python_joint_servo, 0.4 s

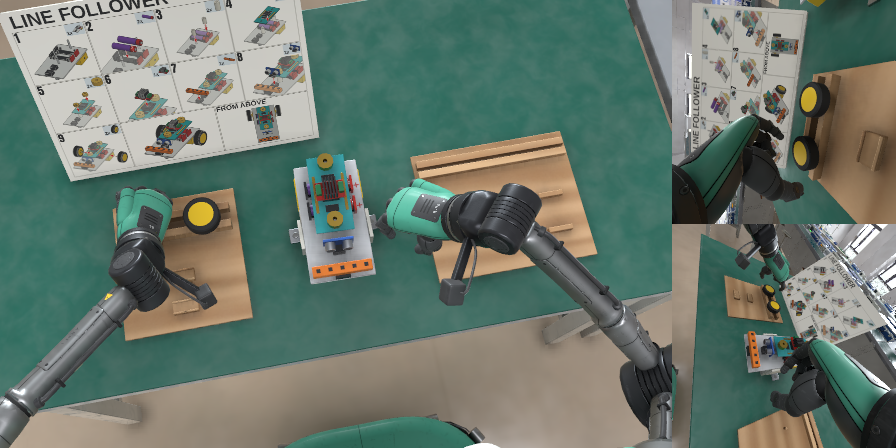R joints 34 34 -28 121 55 -87 -2, 438 -89 159, -2 1 -100, 64 77 -1, 17, tips 15 24 125, 15 70 126, 6 43 74, -10 40 66, -22 39 59. L joints 76 63 -92 106 26 -52 28, 564 298 76, 28 50 -82, -87 49 0, 50, tips 15 -3 124, 15 -91 126, 6 -44 74, -10 -40 66, -21 -39 59. Torso joints 292. Base. Camera 171 58 1136, 30 -5 -95, -18 -98 0
right.servo_j([0.594, 0.596, -0.481, 2.107, 0.961, -1.519, -0.030])
right.gripper.move(0.017)
right.move_thumb(0.015, 0.024, 0.125)
right.move_index(0.015, 0.070, 0.126)
right.move_middle(0.006, 0.043, 0.074)
right.move_ring(-0.010, 0.040, 0.066)
right.move_little(-0.022, 0.039, 0.059)
left.servo_j([1.319, 1.095, -1.610, 1.851, 0.454, -0.909, 0.489])
left.gripper.move(0.050)
left.move_thumb(0.015, -0.003, 0.124)
left.move_index(0.015, -0.091, 0.126)
left.move_middle(0.006, -0.044, 0.074)
left.move_ring(-0.010, -0.040, 0.066)
left.move_little(-0.021, -0.039, 0.059)
torso.move(0.292)
base.move(0.000, 0.000, 0.000)

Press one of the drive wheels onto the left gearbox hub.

right.servo_j([0.593, 0.596, -0.482, 2.107, 0.960, -1.517, -0.030])
right.move_thumb(0.015, 0.025, 0.124)
right.move_index(0.015, 0.070, 0.125)
right.move_middle(0.006, 0.043, 0.075)
right.move_ring(-0.010, 0.040, 0.065)
right.move_little(-0.021, 0.039, 0.059)
left.servo_j([1.294, 1.046, -1.660, 1.792, 0.385, -0.866, 0.555])
left.move_thumb(0.015, -0.002, 0.124)
left.move_ring(-0.010, -0.040, 0.067)
